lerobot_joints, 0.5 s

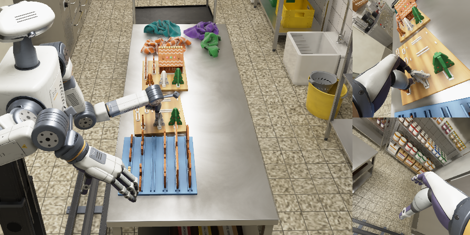R joints 52 117 -26 108 113 -74 5, 365 -507 1430, 0 0 -100, 100 0 0, 96, tips 15 -12 123, 21 106 124, 4 106 125, -13 107 122, -28 104 102. L joints 8 11 15 92 -30 -96 77, 444 489 935, 1 3 -100, 14 -99 -3, 0, tips 15 -38 124, 16 -57 125, 7 -45 63, -10 -43 56, -21 -39 53. Torso joints 898. Base. Camera 511 -1254 2189, 1 81 -59, 100 -1 1
{"right_j1.pos": 52.0, "right_j2.pos": 117.3, "right_j3.pos": -26.2, "right_j4.pos": 108.2, "right_j5.pos": 113.0, "right_j6.pos": -73.9, "right_j7.pos": 5.1, "right_grip.pos": 100, "right_thumb_x.pos": 14.9, "right_thumb_y.pos": -12.0, "right_thumb_z.pos": 123.1, "right_index_x.pos": 21.1, "right_index_y.pos": 105.7, "right_index_z.pos": 124.2, "right_middle_x.pos": 3.9, "right_middle_y.pos": 106.3, "right_middle_z.pos": 125.3, "right_ring_x.pos": -12.6, "right_ring_y.pos": 106.7, "right_ring_z.pos": 121.6, "right_little_x.pos": -28.1, "right_little_y.pos": 104.4, "right_little_z.pos": 102.2, "left_j1.pos": 8.4, "left_j2.pos": 11.0, "left_j3.pos": 15.1, "left_j4.pos": 92.4, "left_j5.pos": -29.9, "left_j6.pos": -95.8, "left_j7.pos": 77.2, "left_grip.pos": 0, "left_thumb_x.pos": 15.4, "left_thumb_y.pos": -37.7, "left_thumb_z.pos": 124.0, "left_index_x.pos": 16.3, "left_index_y.pos": -57.3, "left_index_z.pos": 125.1, "left_middle_x.pos": 6.7, "left_middle_y.pos": -44.9, "left_middle_z.pos": 63.2, "left_ring_x.pos": -9.8, "left_ring_y.pos": -43.2, "left_ring_z.pos": 56.4, "left_little_x.pos": -21.2, "left_little_y.pos": -39.3, "left_little_z.pos": 52.9, "t1.pos": 897.6, "forward.pos": 0.0, "left.pos": 0.0, "turn_left.pos": 0.0}

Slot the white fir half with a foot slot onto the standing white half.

{"right_j1.pos": 52.0, "right_j2.pos": 117.3, "right_j3.pos": -26.2, "right_j4.pos": 108.2, "right_j5.pos": 113.0, "right_j6.pos": -73.9, "right_j7.pos": 5.1, "right_grip.pos": 100, "right_thumb_x.pos": 14.9, "right_thumb_y.pos": -12.0, "right_thumb_z.pos": 123.1, "right_index_x.pos": 21.1, "right_index_y.pos": 105.6, "right_index_z.pos": 124.3, "right_middle_x.pos": 3.9, "right_middle_y.pos": 106.3, "right_middle_z.pos": 125.3, "right_ring_x.pos": -12.6, "right_ring_y.pos": 106.7, "right_ring_z.pos": 121.6, "right_little_x.pos": -28.1, "right_little_y.pos": 104.3, "right_little_z.pos": 102.2, "left_j1.pos": 8.4, "left_j2.pos": 11.0, "left_j3.pos": 15.1, "left_j4.pos": 92.4, "left_j5.pos": -29.8, "left_j6.pos": -95.7, "left_j7.pos": 77.2, "left_grip.pos": 11, "left_thumb_x.pos": 15.4, "left_thumb_y.pos": -27.9, "left_thumb_z.pos": 124.0, "left_index_x.pos": 15.3, "left_index_y.pos": -65.1, "left_index_z.pos": 125.1, "left_middle_x.pos": 6.7, "left_middle_y.pos": -43.1, "left_middle_z.pos": 69.5, "left_ring_x.pos": -9.8, "left_ring_y.pos": -41.4, "left_ring_z.pos": 61.1, "left_little_x.pos": -21.0, "left_little_y.pos": -39.6, "left_little_z.pos": 56.3, "t1.pos": 897.5, "forward.pos": 0.0, "left.pos": 0.0, "turn_left.pos": 0.0}
